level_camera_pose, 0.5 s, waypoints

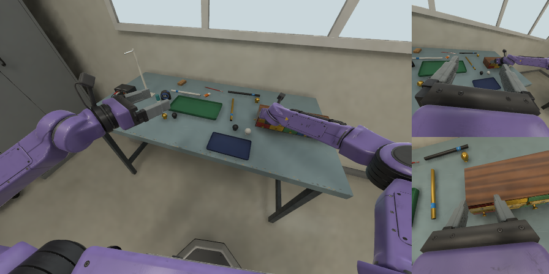R 335 470 597, 26 61 75, 95 0 -32, 59. L -151 224 362, 68 7 73, 73 -5 -68, 94. Base. Camera 573, 0 73 68, 100 0 0
R584617399526561575595500468059 L462556341568507573573495432094 B500500500

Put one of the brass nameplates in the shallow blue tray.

R566614392521575562595500468052
